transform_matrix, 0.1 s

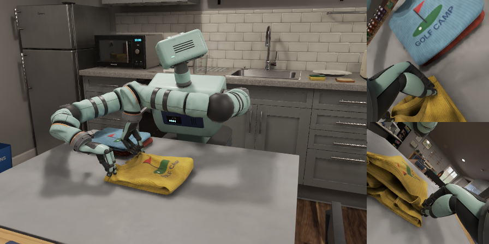R 641 -48 830, 0 41 -91, 17 90 40, 0, tips 12 36 105, 18 43 106, 4 33 102. L 476 -42 835, 0 53 -85, -8 84 53, 0, tips 12 -29 106, 15 -41 105, 5 -40 107. Base. Camera 1373 455 1242, -90 -33 -28, -35 94 0
right matrix: -0.985 0.172 0.002 0.641 0.158 0.901 0.405 -0.048 0.067 0.399 -0.914 0.830; gripper: 0.000; thumb: 0.012 0.036 0.105; index: 0.018 0.043 0.106; middle: 0.004 0.033 0.102
left matrix: -0.996 -0.085 0.004 0.476 -0.069 0.845 0.531 -0.042 -0.049 0.529 -0.847 0.835; gripper: 0.000; thumb: 0.012 -0.029 0.106; index: 0.015 -0.041 0.105; middle: 0.005 -0.040 0.107
base: 0.000 0.000 0.000

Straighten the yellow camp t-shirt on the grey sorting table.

right matrix: -0.985 0.172 0.002 0.641 0.158 0.900 0.406 -0.048 0.068 0.400 -0.914 0.830; thumb: 0.019 0.072 0.081; index: 0.015 0.018 0.091; middle: 0.005 0.026 0.097
left matrix: -0.996 -0.084 0.004 0.476 -0.068 0.827 0.558 -0.042 -0.050 0.556 -0.830 0.832; thumb: 0.014 -0.053 0.097; index: 0.016 -0.031 0.101; middle: 0.004 -0.033 0.102
